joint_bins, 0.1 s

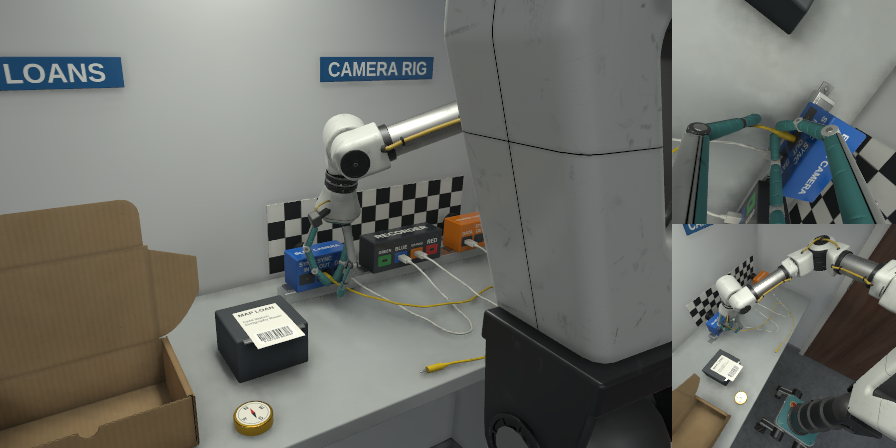R joints 78 31 -105 94 65 -65 67, 640 -101 53, 21 1 -98, 97 8 21, 37, tips 0 -46 200, 8 -12 196, -8 -12 196. Torso joints 468. Base. Camera -178 280 481, 85 -41 -33, -43 -90 1

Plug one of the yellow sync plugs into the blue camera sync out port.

128 128 128 128 128 128 128 24 128 133 128 128 129 128 130 130 128 128 128 128 128
